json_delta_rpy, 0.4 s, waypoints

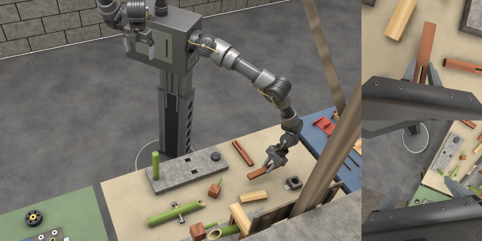R 315 43 654, 0 0 -100, 0 100 0, 110. L 180 701 72, 35 -26 -90, -60 -80 -1, 29. Base. Camera 1353 770 1551, -62 -31 -72, -47 88 3

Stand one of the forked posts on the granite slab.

{"right": {"position": {"x": -1.1, "y": 0.1, "z": 0.1}}, "left": {"position": {"x": 19.6, "y": -64.3, "z": 49.1}, "rotation": {"roll": 9.6, "pitch": 14.5, "yaw": 19.0}, "grip": 0.14}, "base": {"forward": -0.1, "left": 0.0, "turn_left": 0.0}}
